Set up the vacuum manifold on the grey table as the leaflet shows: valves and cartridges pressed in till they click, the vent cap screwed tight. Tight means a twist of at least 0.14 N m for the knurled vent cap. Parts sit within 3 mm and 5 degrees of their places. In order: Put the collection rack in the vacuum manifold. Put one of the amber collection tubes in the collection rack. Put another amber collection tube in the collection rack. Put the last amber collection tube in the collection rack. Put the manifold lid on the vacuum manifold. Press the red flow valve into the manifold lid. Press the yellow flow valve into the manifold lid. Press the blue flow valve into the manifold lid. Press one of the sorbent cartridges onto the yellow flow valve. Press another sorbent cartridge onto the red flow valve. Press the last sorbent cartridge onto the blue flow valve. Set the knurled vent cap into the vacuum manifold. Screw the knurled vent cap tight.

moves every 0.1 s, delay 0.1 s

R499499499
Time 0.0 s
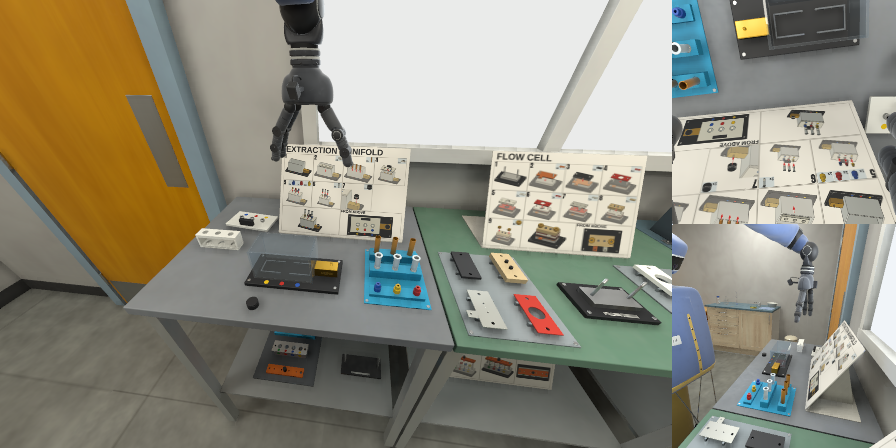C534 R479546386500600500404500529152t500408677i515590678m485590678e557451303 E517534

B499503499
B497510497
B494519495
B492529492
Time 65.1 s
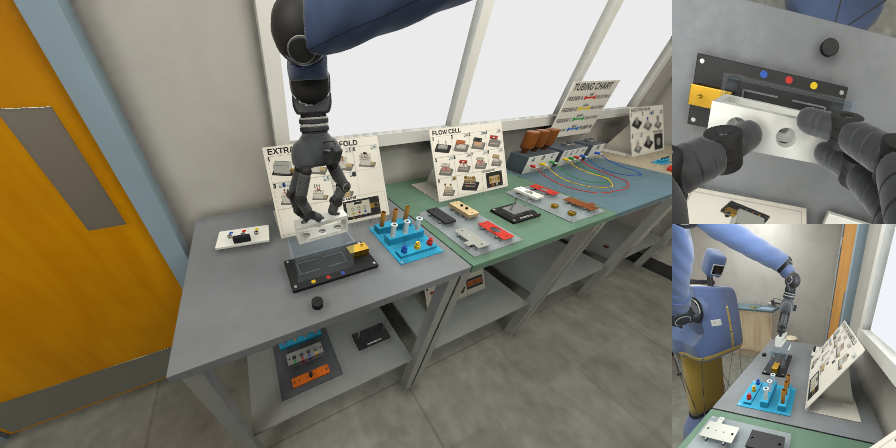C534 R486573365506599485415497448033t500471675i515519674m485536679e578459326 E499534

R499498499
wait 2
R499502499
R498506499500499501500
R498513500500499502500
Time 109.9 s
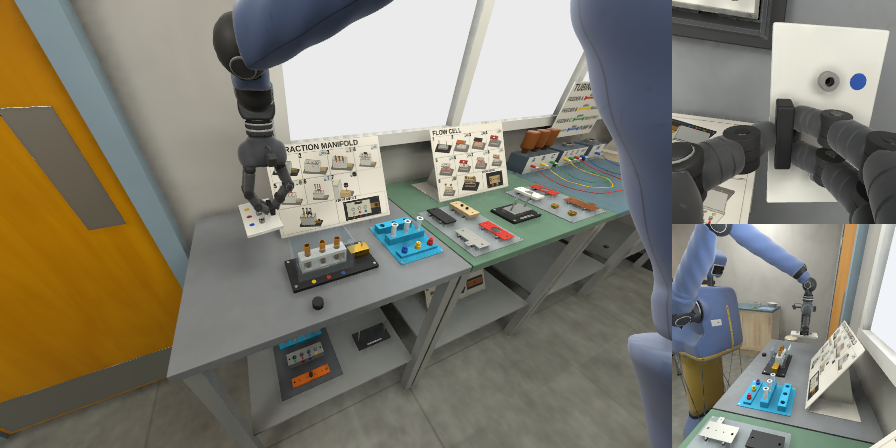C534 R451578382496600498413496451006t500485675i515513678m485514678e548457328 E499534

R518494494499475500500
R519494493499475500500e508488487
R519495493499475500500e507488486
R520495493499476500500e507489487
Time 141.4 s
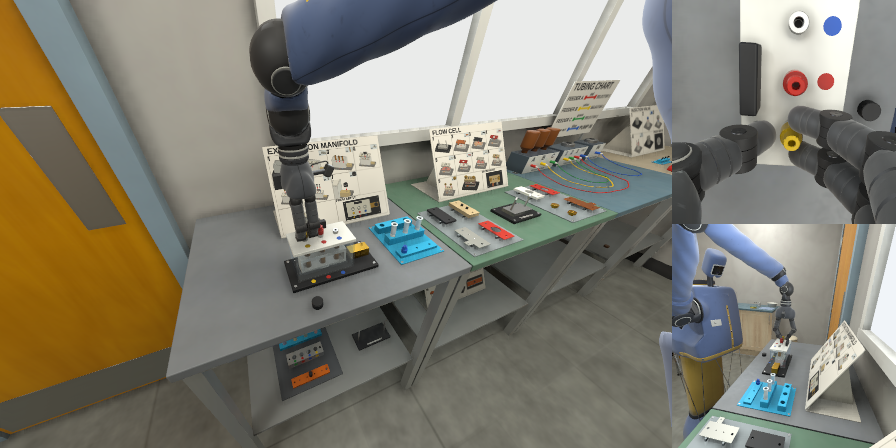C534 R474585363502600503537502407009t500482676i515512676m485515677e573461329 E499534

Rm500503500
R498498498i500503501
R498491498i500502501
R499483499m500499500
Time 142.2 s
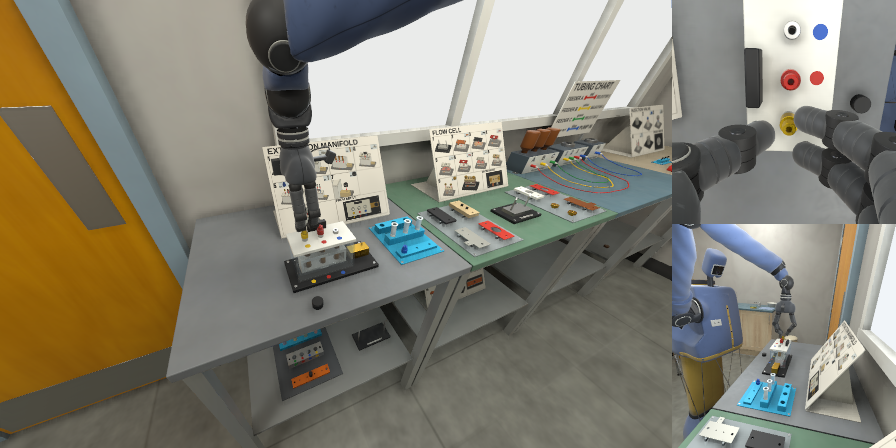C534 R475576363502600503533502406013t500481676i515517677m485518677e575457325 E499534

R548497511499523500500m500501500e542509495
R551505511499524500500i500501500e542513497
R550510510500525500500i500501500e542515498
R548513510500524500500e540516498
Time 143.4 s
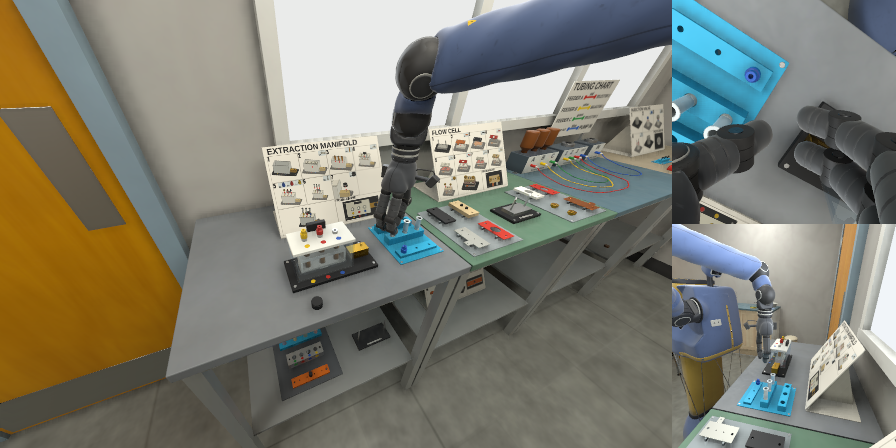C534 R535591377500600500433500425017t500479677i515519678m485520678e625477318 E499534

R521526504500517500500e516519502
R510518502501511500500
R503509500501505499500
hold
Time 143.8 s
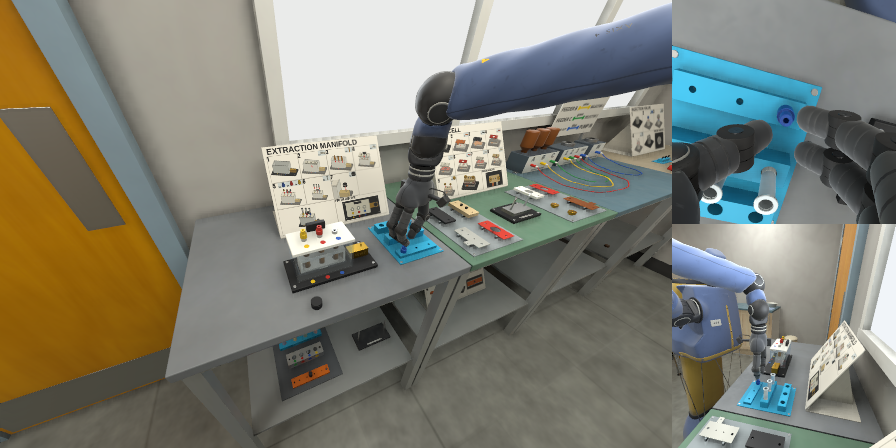C534 R546603379499600500416499445017t500479677i515519678m485520678e633485319 E499534

hold
hold
R499500499i500499500m500499500
R498502499
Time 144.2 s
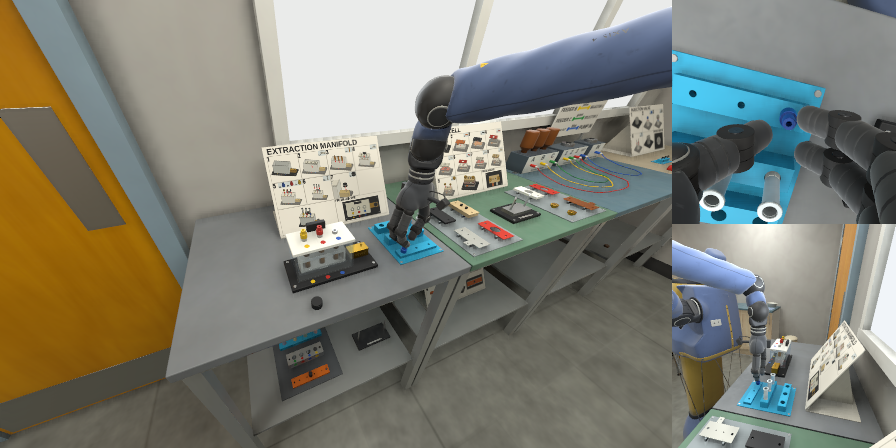C534 R546603379500600500416500446017t500479677i515519678m485520678e633485319 E499534

R498503498
R499504498
R499504499
R499504499
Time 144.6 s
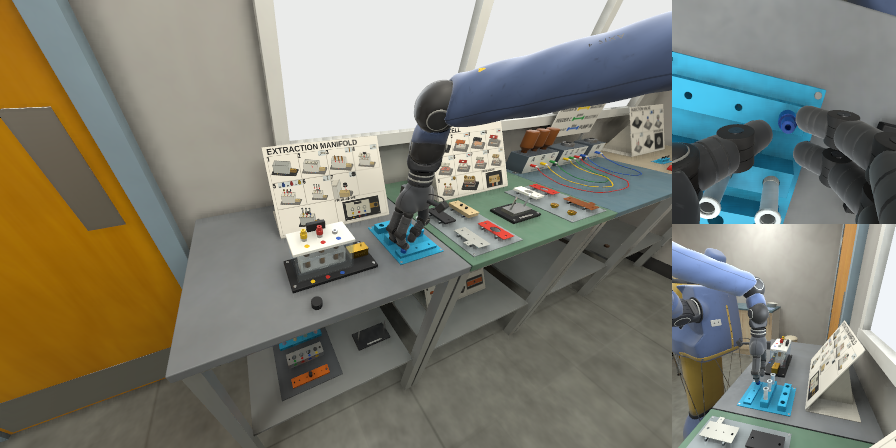C534 R546606379500600500416500446017t500479677i515518678m485519678e633486320 E499534

R499504499
R499505499
R499505499
R499504499
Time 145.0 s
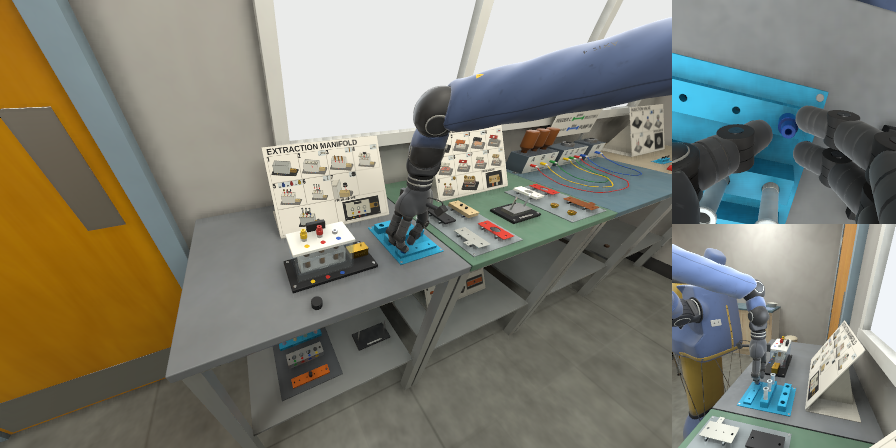C534 R546608379500600500416500446017t500479677i515518678m485519678e633488321 E499534

R499504499
R498504499
R498504499
R499504499
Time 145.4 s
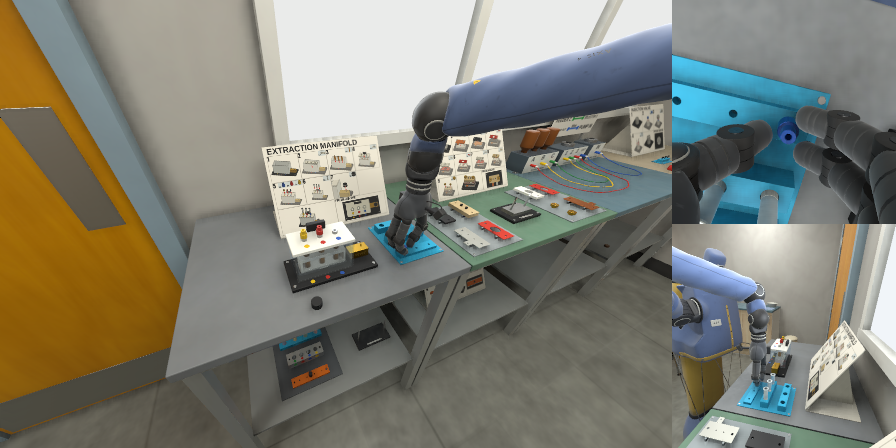C534 R546610379500600500416500446017t500479677i515518678m485519678e633489322 E499534

R499504499
R499504499
R499499499t500501500
hold
hold
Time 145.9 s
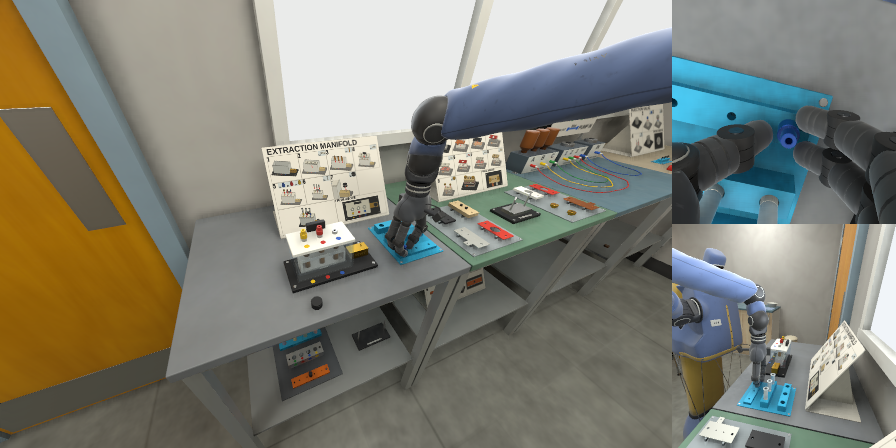C534 R546612379500600500416501446016t500480677i515518678m485519678e633490323 E499534

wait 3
Rt500504500i500497500m500497500
Rt500506500i500495500m500496500
Rm500496500
Rt500506500i500495500m500496500
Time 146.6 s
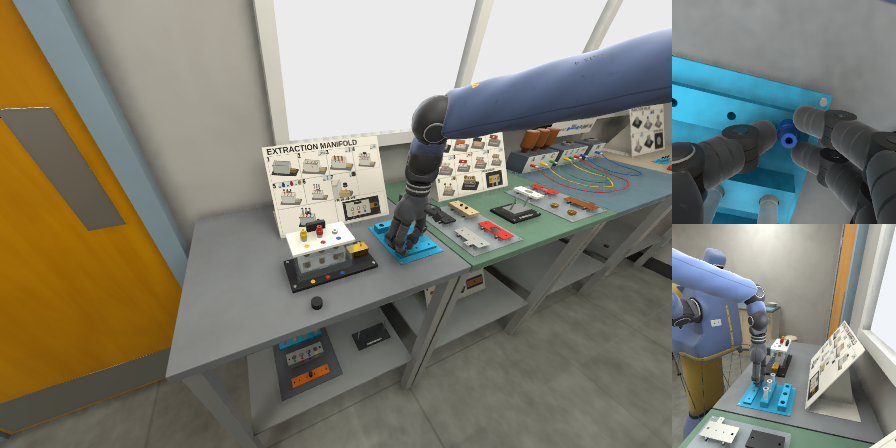C534 R546612379500600500416500446009t500484677i515516678m485516678e633490322 E499534

Rt500500499i500500499m500496500
Rt500500499i500500499m500495500
Rt500503499i500498500m500499500
R499499499500501500500t500508498i500495499m500498499
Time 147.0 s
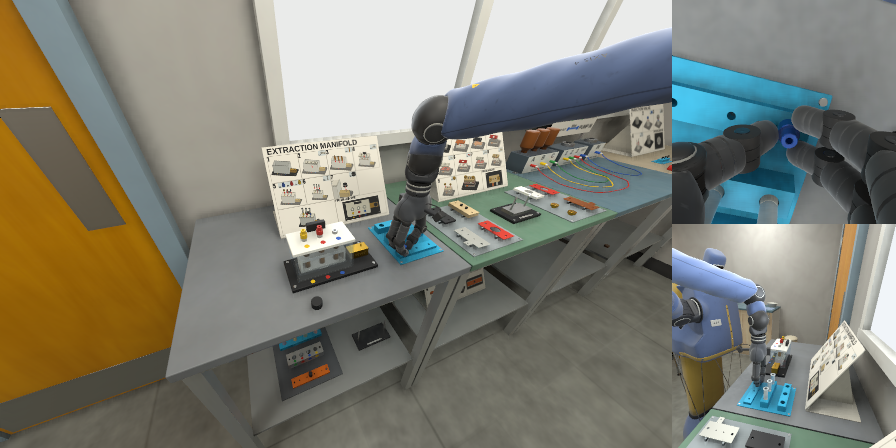C534 R546612379500600500416500446007t500484677i515515678m485513678e633490322 E499534

Rt500511497i500493498m500497498
Rt500509497m500496498
R499498499t500509497i500493498m500495498
R499494498t500509496i500492497m500494497
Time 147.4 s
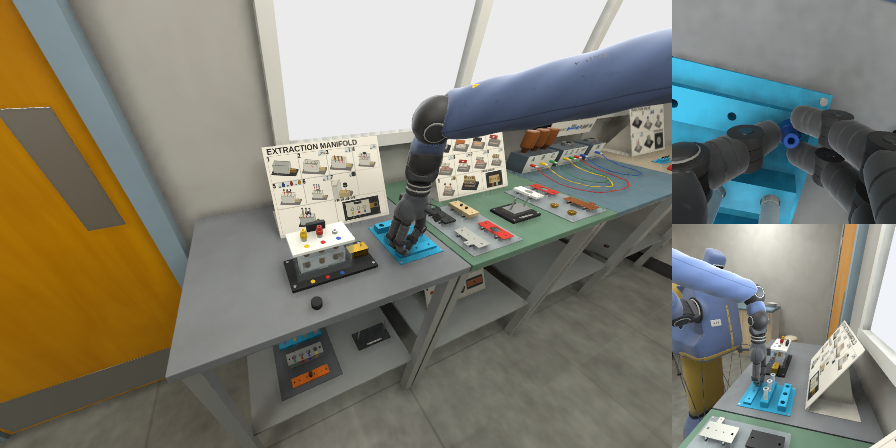C534 R546612379500600500415500447005t500486677i515514678m485513678e633490322 E499534

R498489498t500510496i500491497
R498483499500499500500m500493497
R498477499500497500500m500494498
R492470498500488500500i500490496e495485492
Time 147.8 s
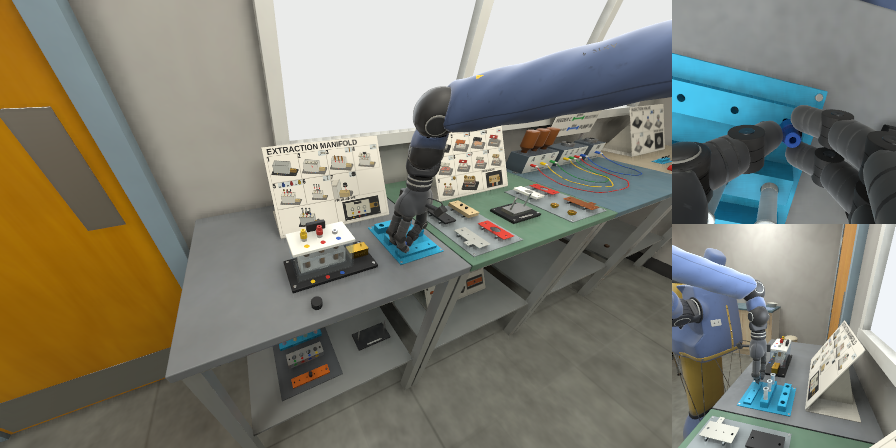C534 R546607379500600500416500446003t500487676i515515678m485512677e633489321 E499534

R483465496500479500500e487478494
R473463495500474500500e480476497
R466467494500473500500e476478501
R462471493500472500500e473480503
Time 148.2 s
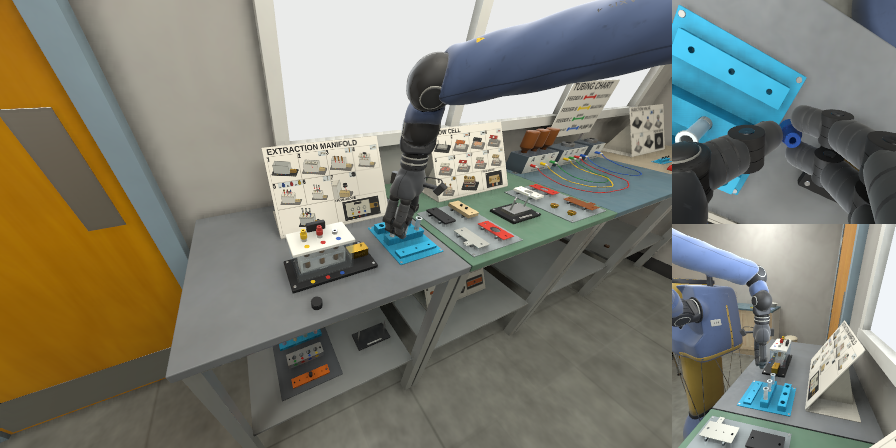C534 R538593378500600500437500423003t500487676i515515678m485512677e628480318 E499534

R461474493500472500500e471480504
R459476493500472500500e470482505
R458478493500472500500e469483505
R457481492500472500500e468485505
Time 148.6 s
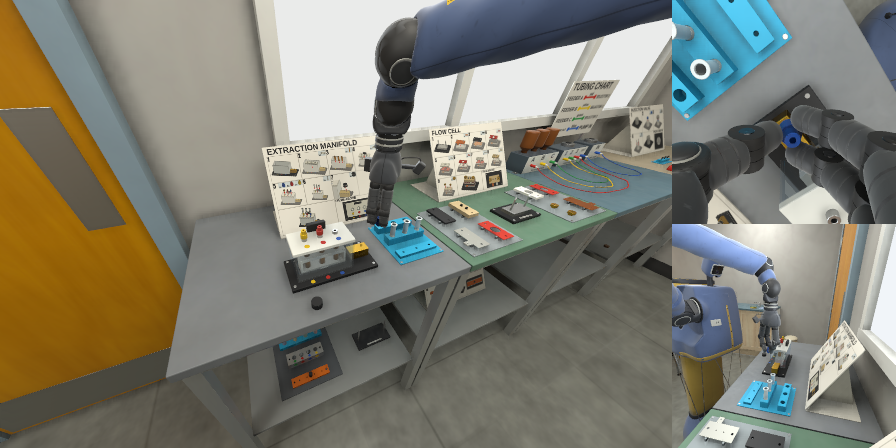C534 R521582375500600500474501403003t500487676i515515678m485512677e615470319 E499534

R456482492500473501500e468486505
R456485492499473501500e467487505
R456489492500473500500
R463498493500477500500
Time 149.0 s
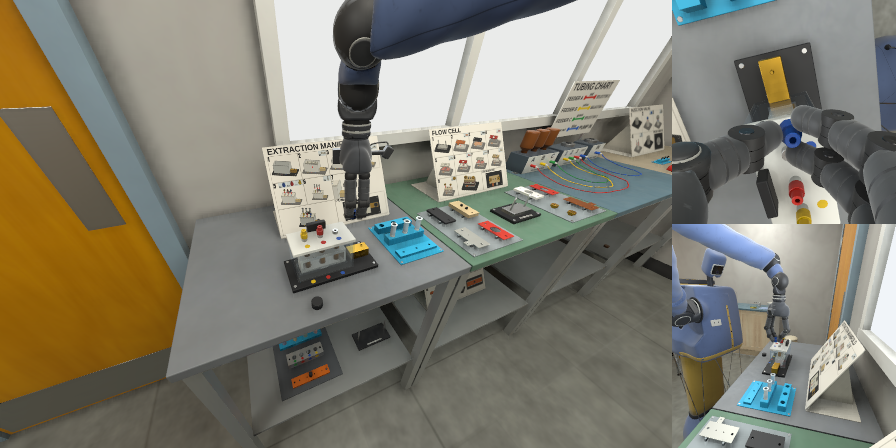C534 R503576372501600500515500401003t500487676i515515678m485512677e600462321 E499534

R473506495500483501500
R486512497500490501500
R496514499
R499509499
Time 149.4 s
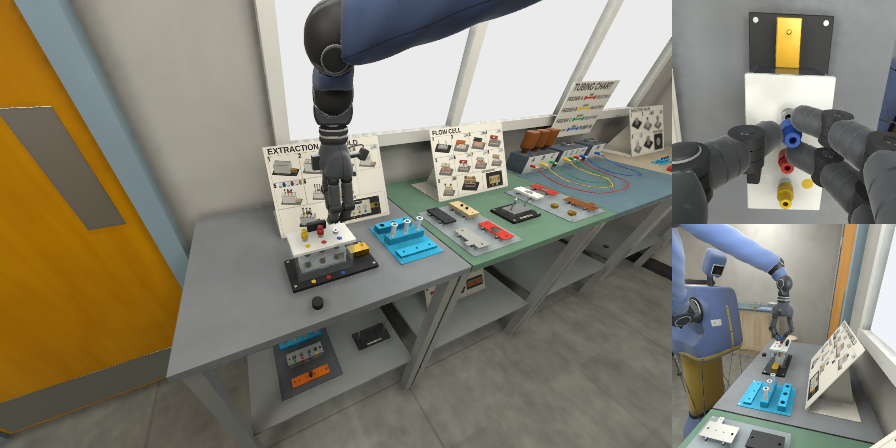C534 R493579371501600500536500407003t500487676i515515678m485512677e591461325 E499534

hold
hold
hold
Rt500510496i500489496
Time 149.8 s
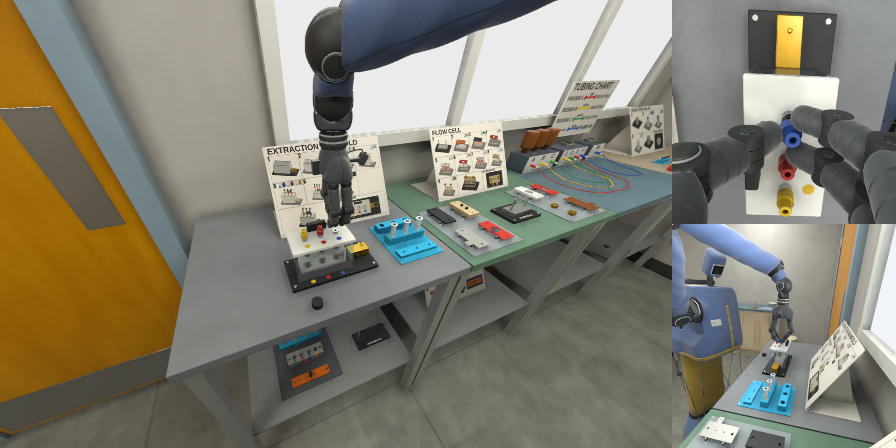C534 R493581371500600500536500407003t500487676i515515678m485512677e591463326 E499534

R499501500498500498500t500514494i500485494m500490496
R498503500495500497500t500515493
R497505499495500496500
R498505499496500497500m500490496
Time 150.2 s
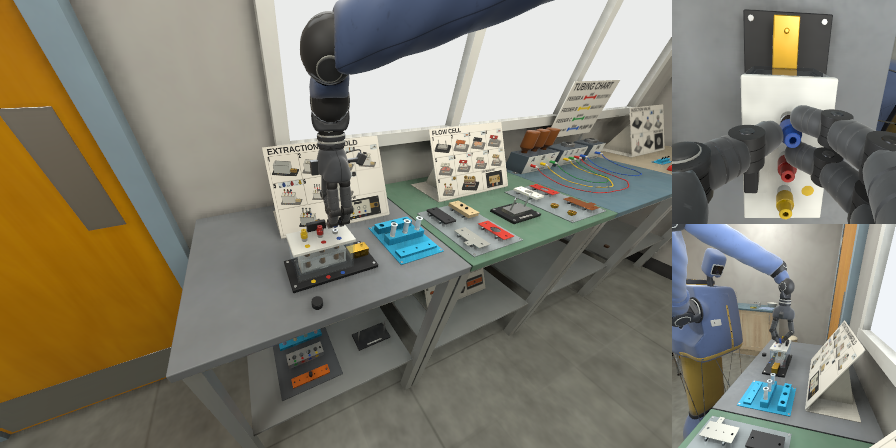C534 R493582371503600496536495407002t500488676i515514678m485512677e588463327 E499534

R499504499498500498500i500485493e492500503
R500504499
R499499498500500500500
hold
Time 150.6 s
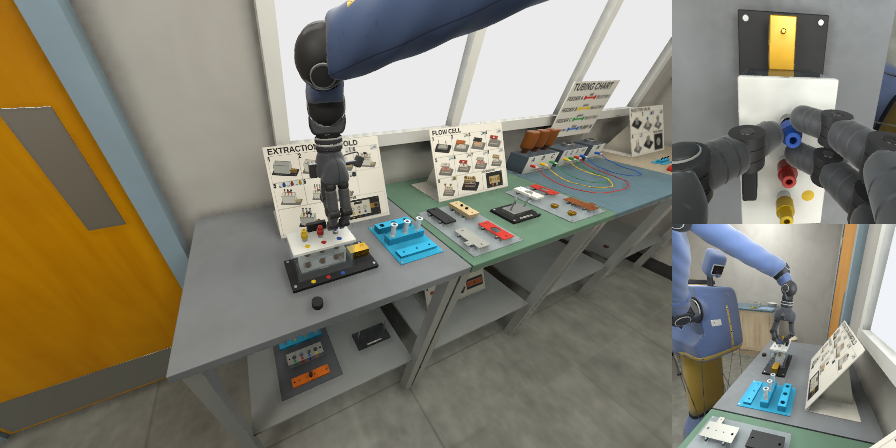C534 R493583371505600493536491407002t500488676i515514678m485511677e584463328 E499534

R499499499
hold
hold
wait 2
R499500499
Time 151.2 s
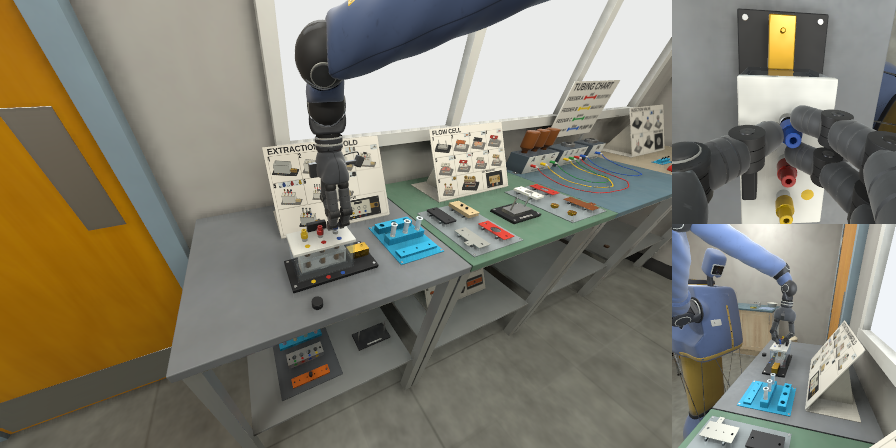C534 R493583371505600493536491407002t500488676i515514678m485511677e584463328 E499534

R499501499
R499502499
R499503499
R498503499
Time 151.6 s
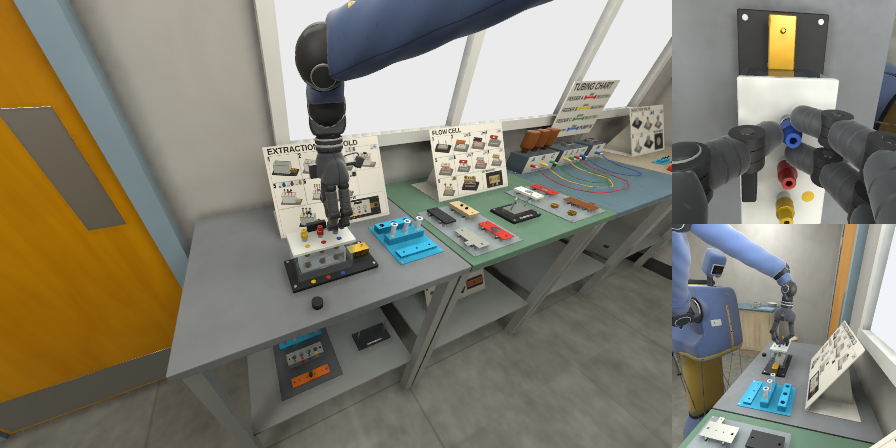C534 R493584371505600493536491407002t500488676i515514678m485511677e584463329 E499534

R498502498
R499501498
R499499499
hold
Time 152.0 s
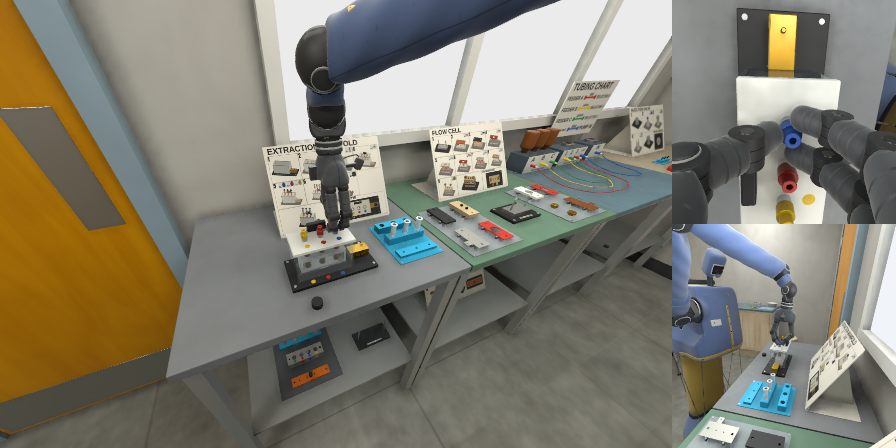C534 R493585371505600493536491407002t500488676i515514678m485511677e584464329 E499534

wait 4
R499500498
R498502498
R498504498
R499506499
R499508499
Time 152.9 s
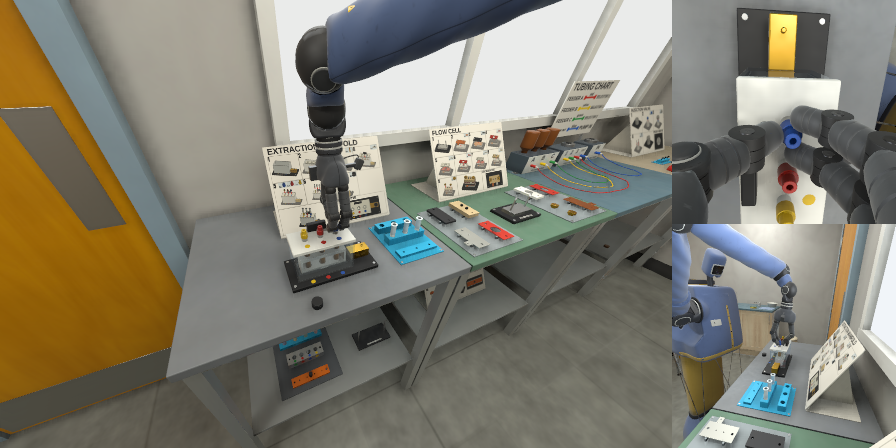C534 R493585371505600493536492407002t500488676i515514677m485511677e584464329 E499534

R499510498
R499511498t500515493i500487495
R499513498
R499514498
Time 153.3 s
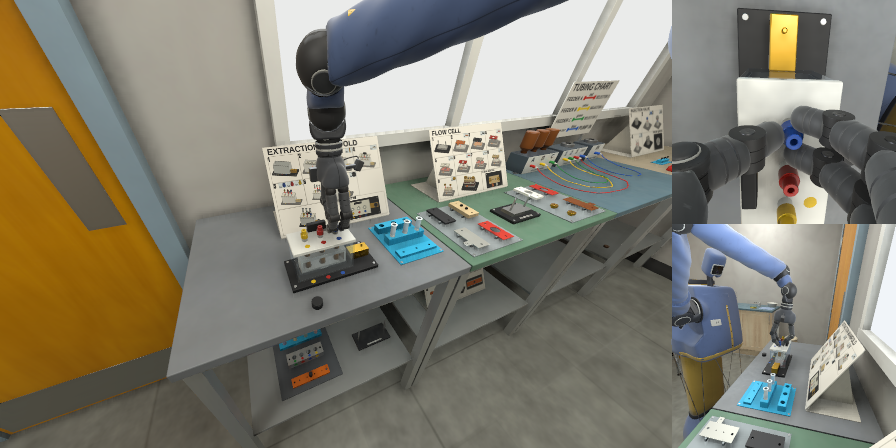C534 R493586371505600493536492407001t500489675i515515677m485511676e584465330 E499534

R499499499
R499498498
hold
hold
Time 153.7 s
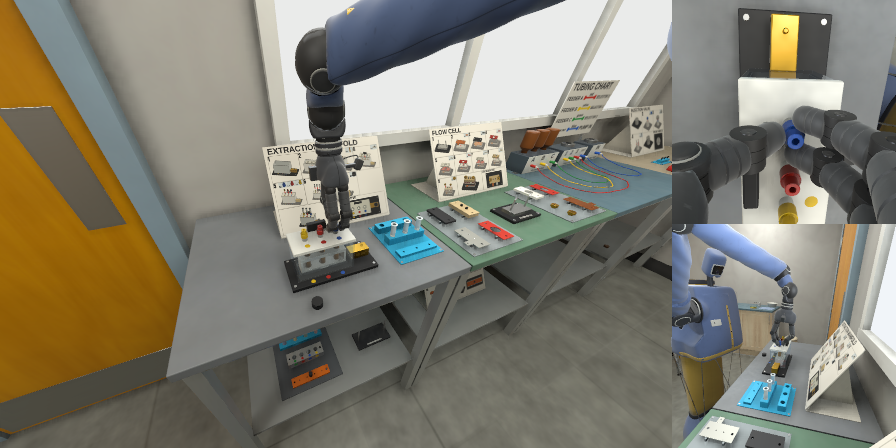C534 R493585371505600493536491407001t500490675i515516677m485511677e584465330 E499534

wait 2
R499499497
hold
R498499498
R498499499
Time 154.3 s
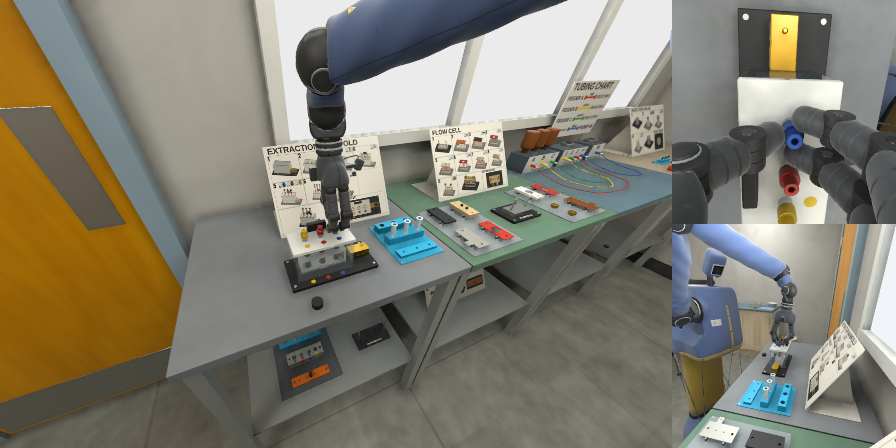C534 R493585371505600493536492407001t500489675i515515677m485511677e584464330 E499534

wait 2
Rt500507497i500492498m500495498
Rt500499500i500499500m500499500
Rt500498500i500501500m500502500
Rt500497500i500503500m500503500
Rt500497500i500504500m500504500
Rt500497500i500504500m500505500
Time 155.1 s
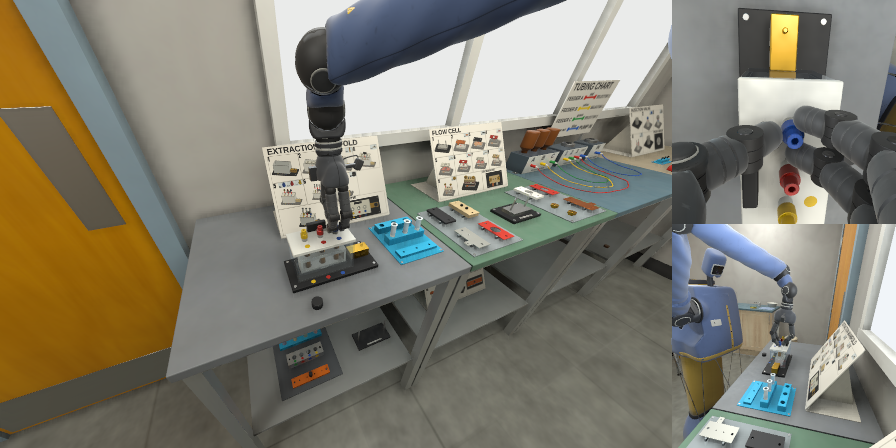C534 R493585371505600493536491407005t500487675i515517678m485512677e584464330 E499534

Ri500504500m500505500
Ri500504500m500505500
hold
Ri500501500m500501500
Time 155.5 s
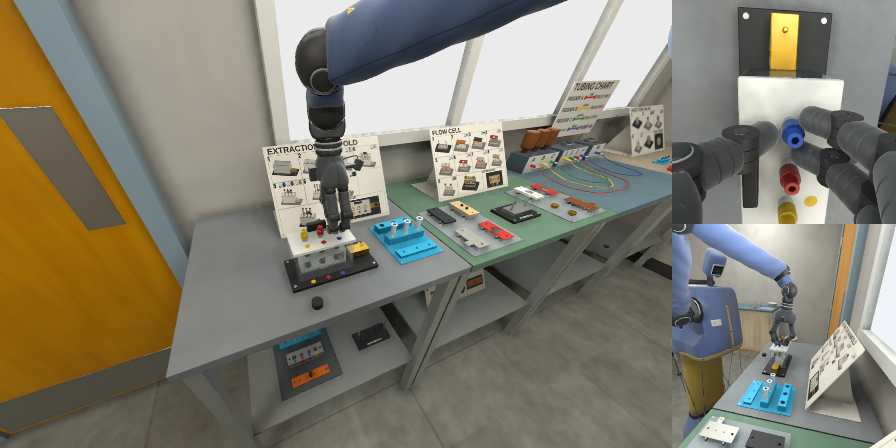C534 R493585371505600493536491407012t500484675i515521678m485517677e584465330 E499534

R499495499t500497500i500498500
R499488499t500496501i500497500m500501501
R500480499t500496501
R501475500
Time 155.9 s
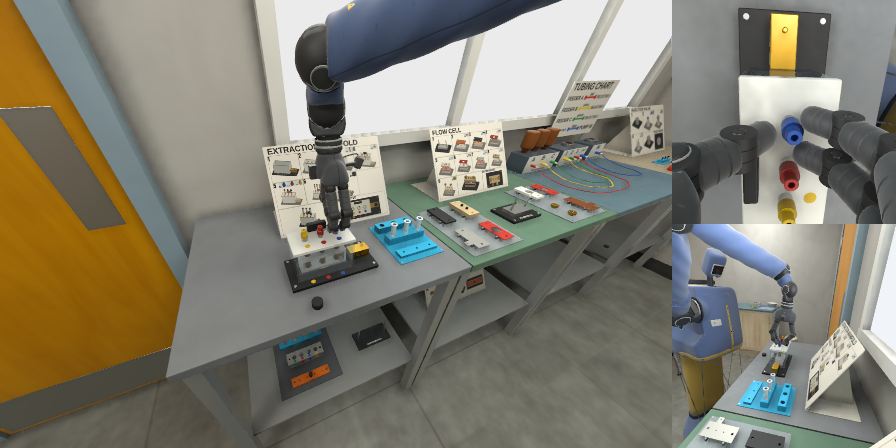C534 R493583371505600493536491407015t500482676i515521678m485518677e584464329 E499534

R509479504501500500500
R523488511e516495489
R536497517501499501500t500499500e525500491
R543504520502499501500e530506494
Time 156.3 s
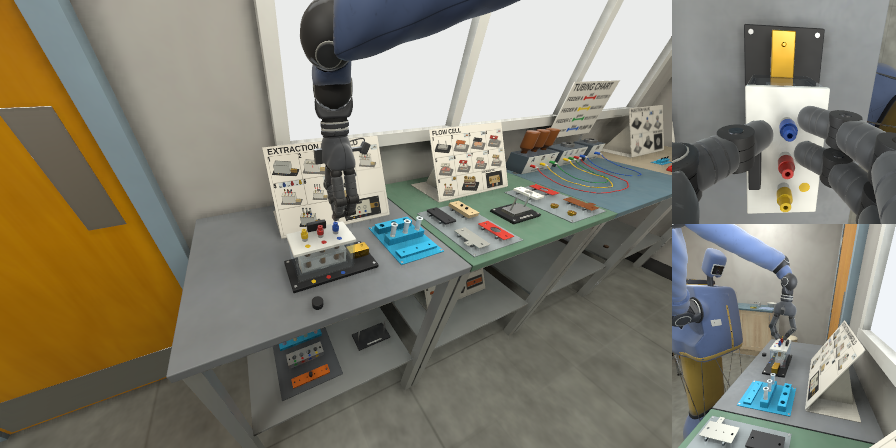C534 R498576374505600494536493407017t500480676i515520678m485519678e588460324 E499534

R545510521502499501500e531510496
R544513521502500501500
R543514521503500501500
R542517520
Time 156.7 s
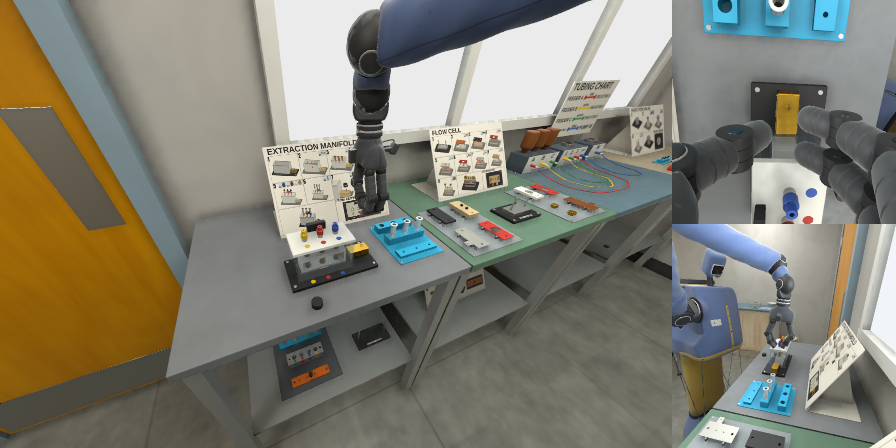C534 R517580383502600496537495407018t500479676i515520678m485519678e601464322 E499534

R540520519502499500500e525515500
R536523518502499500500e525518502
R528522514503500501500e527527507
R517519507e523527509
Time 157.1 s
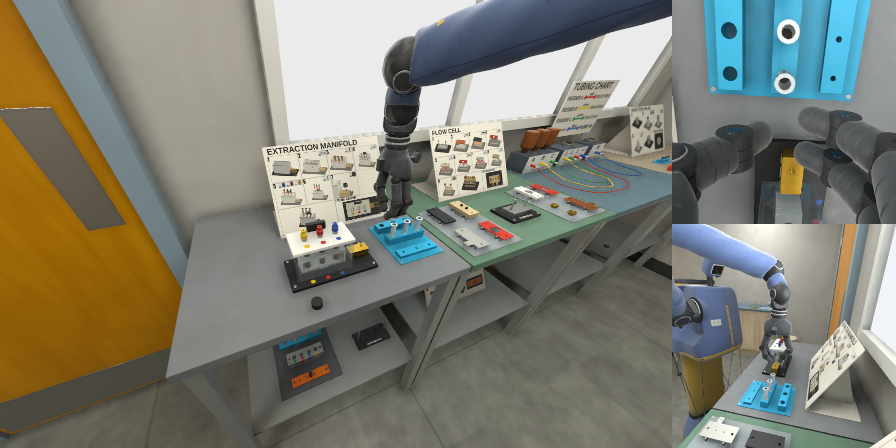C534 R534588392501600498538498408018t500479676i515520678m485519678e613470321 E499534

R507512502e511517507
hold
hold
hold
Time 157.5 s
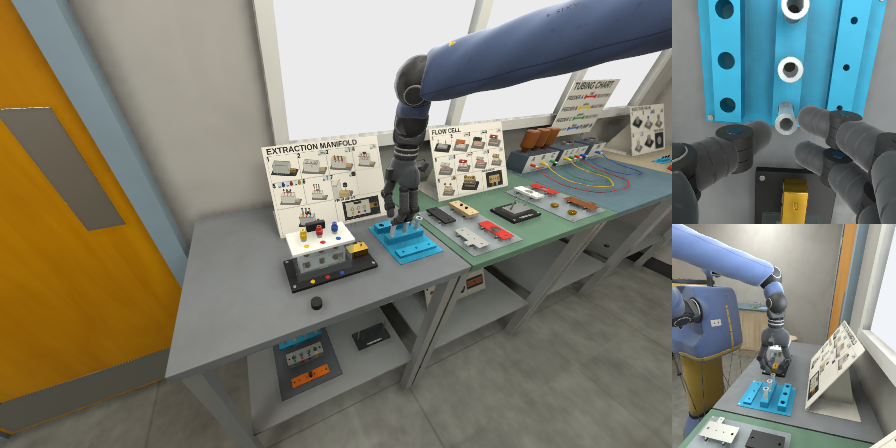C534 R539594394500600500538500407018t500479676i515520678m485519678e619477323 E499534

hold
R500503500t500498500i500502500m500502500
R500507500
R500509500
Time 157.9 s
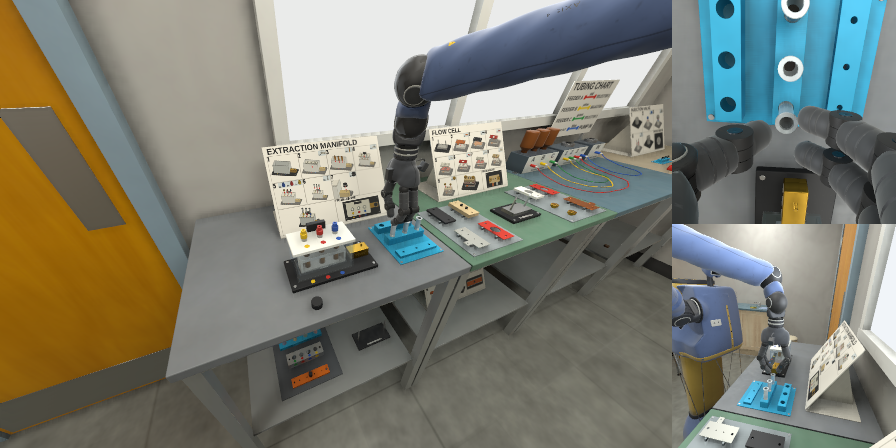C534 R539595394500600500538500407018t500479676i515520678m485520678e619478324 E499534

R500509499
R500510499
R499510499
R499508499
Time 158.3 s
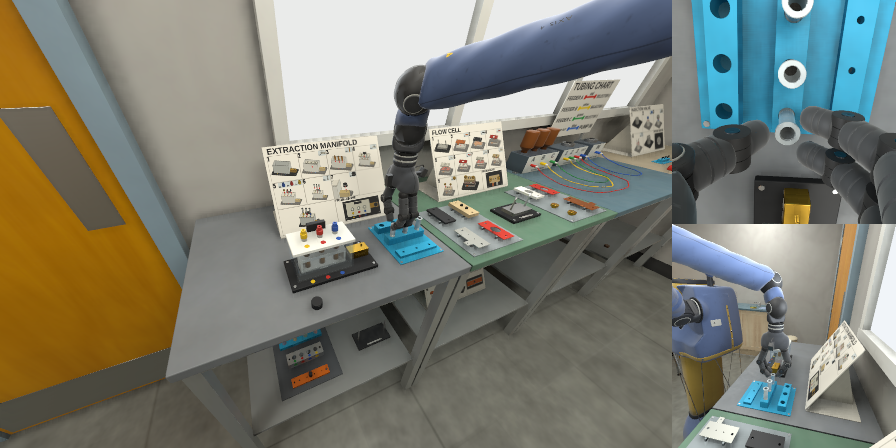C534 R540599394500600500538500407021t500477676i515521678m485521678e619480325 E499534

R499506498
R499503498
hold
hold
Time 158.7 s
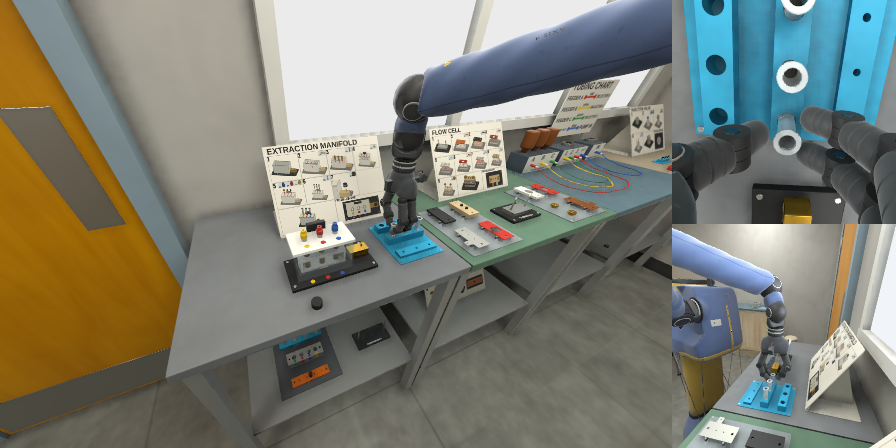C534 R539603394500600500538500407021t500477676i515521678m485521678e620482326 E499534

Rt500503500i500497500m500496500
Rt500504500i500496500m500495500
Rt500504500m500495500
Rt500504500i500496500m500495500
Rt500504500i500496500m500495500
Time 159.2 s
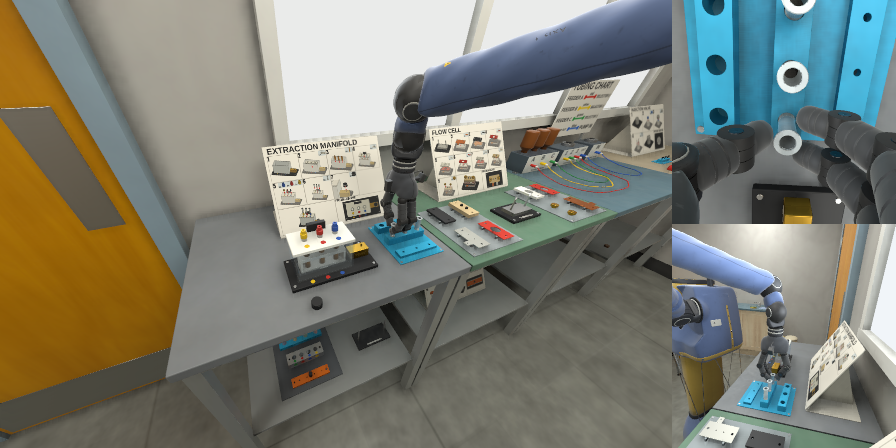C534 R539603394500600500538500407014t500481676i515518678m485517678e620482326 E499534

Rt500504500i500496500m500495500
Rt500504500i500496500m500495500
Rt500504500i500496500m500495500
Rt500499500i500496500m500500499
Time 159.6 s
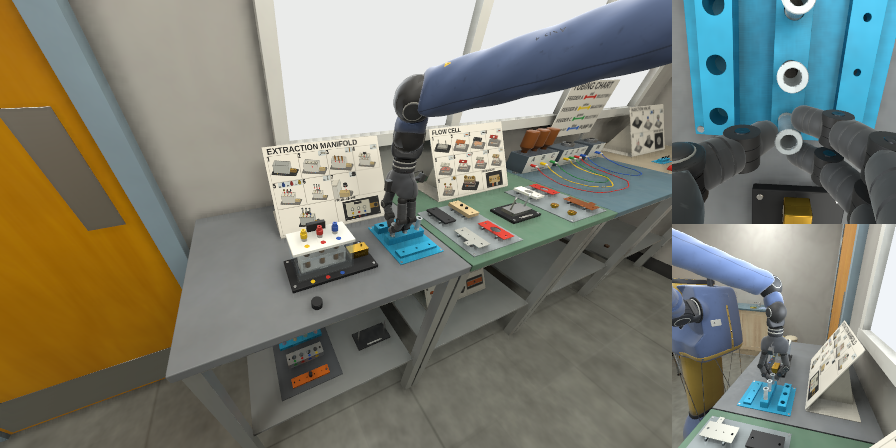C534 R539603394500600500538500407006t500485676i515514678m485513678e620482326 E499534

Ri500496500m500500499
Ri500495500
Ri500495500
Rt500503499i500499499m500499499
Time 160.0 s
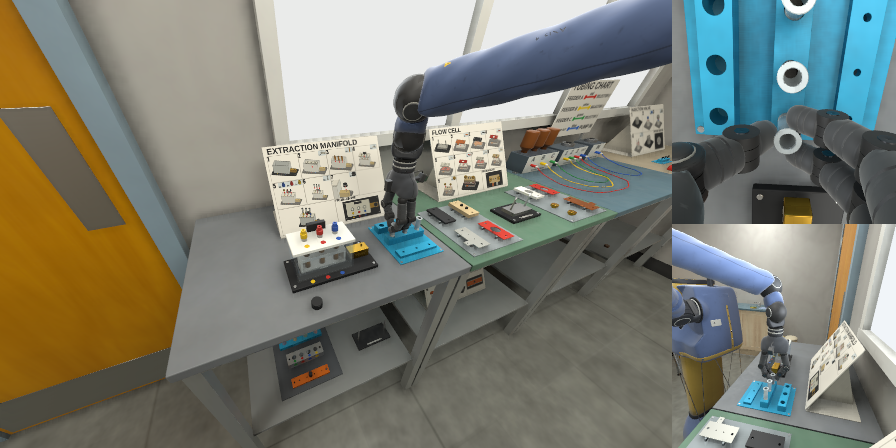C534 R539603394500600500538500407005t500483677i515510678m485512678e620482326 E499534

Rt500506498i500498498m500497499
R499498499t500505498i500499498
R499494499
R499488499t500504498i500498499m500497499
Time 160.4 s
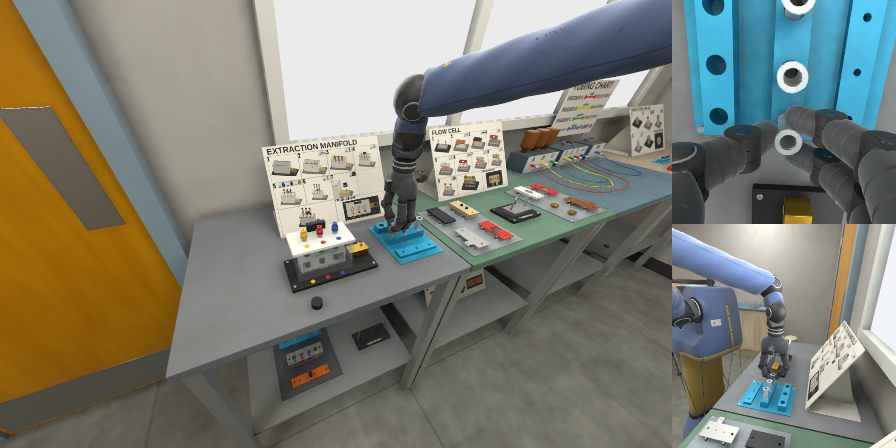C534 R539603394500600500538500407002t500485676i515510677m485511677e620482326 E499534

R499482499t500505498i500497499m500496499
R498477498e498490493
R494469497e495485491
R489463494e492483491
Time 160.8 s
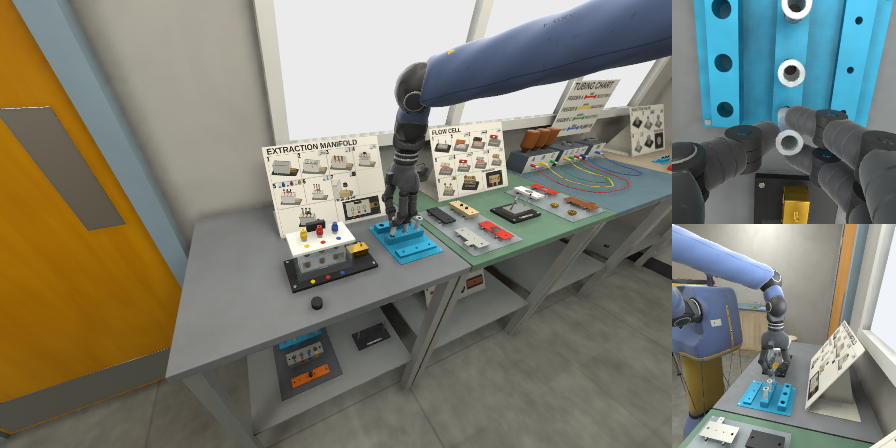C534 R539596394500600500538500407001t500486676i515510677m485511678e620479324 E499534

R478461489e487482493
R468463484e482482495
R462466481t500506498i500496498m500496498e479482497
R460470480i500495498m500495498e478484499
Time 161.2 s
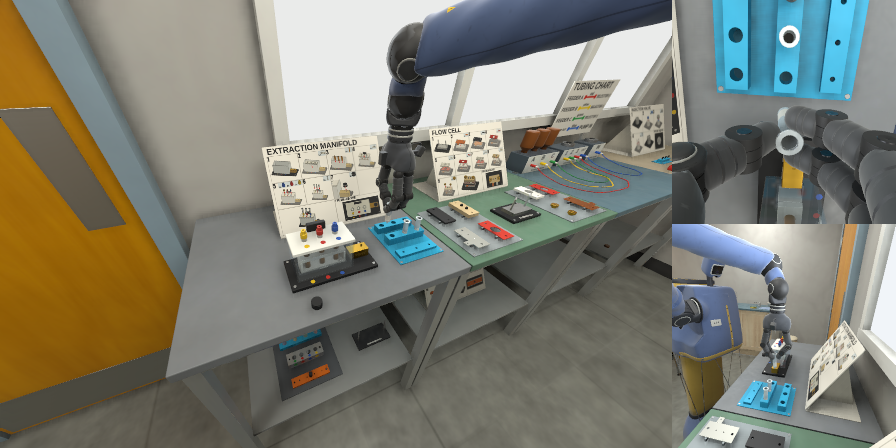C534 R531581390500600500538500407001t500486676i515510677m485511678e614470320 E499534

R458473479t500507498e477486500
R457476478e476487501
R455477477e475488502
R455479477i500495498m500495498e474489502
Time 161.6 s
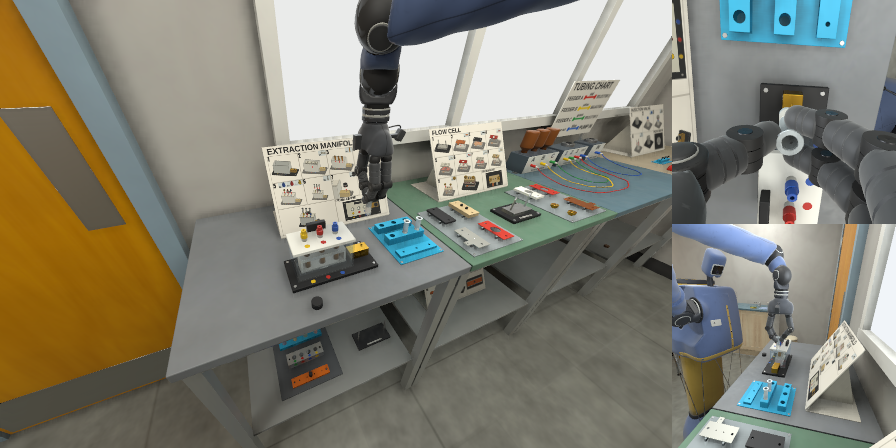C534 R514569382501600501538500407000t500487676i515510677m485510677e604463319 E499534

R454482477e473490503
R454484477e472492504
R453487476i500495499e472493505
R453492476t500505498i500496499m500496499e471496506
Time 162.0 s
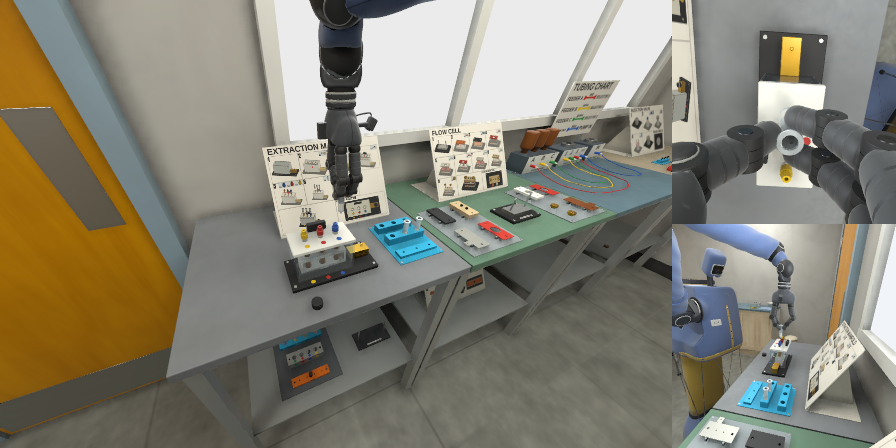C534 R495562372501600501538500407000t500487676i515510677m485510677e592457320 E499534

R456500478t500506498i500495499
R463509481t500507497i500494498m500494498
R477514488
R491515495
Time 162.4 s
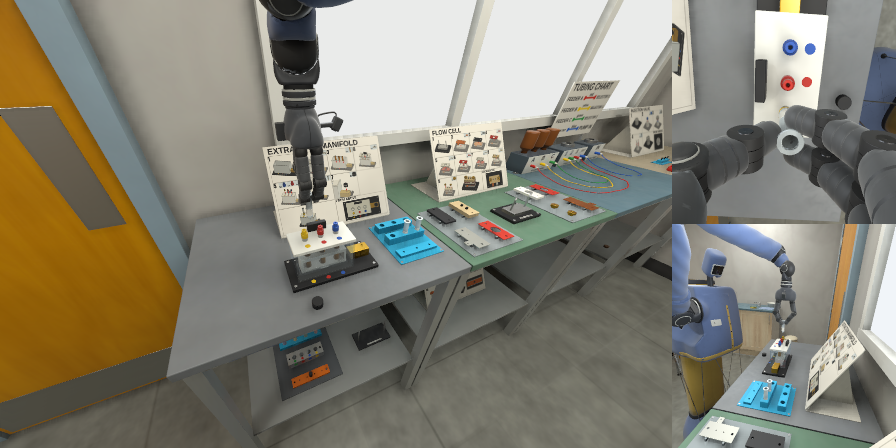C534 R477562363501600500538500407000t500487676i515509678m485510678e579456323 E499534

R499509498
Rt500505499i500496499m500496499
hold
R498499499t500505498
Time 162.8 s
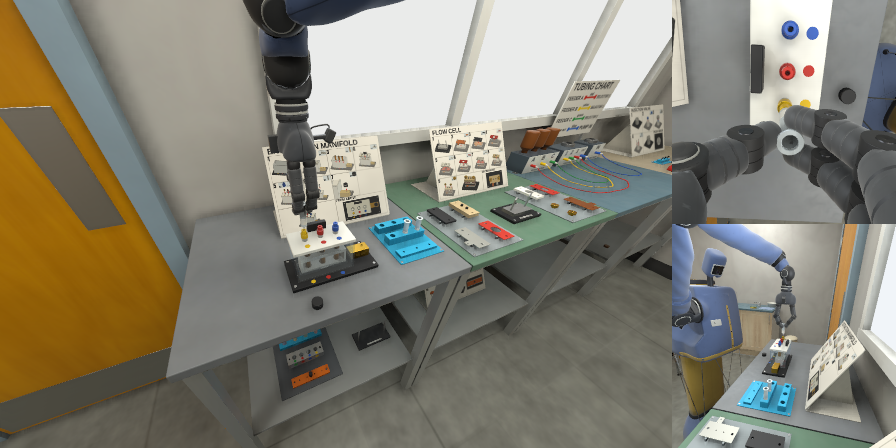C534 R474566362500600500538500407000t500487676i515509678m485510678e578458325 E499534

hold
hold
R499500500
R498501500500500499500
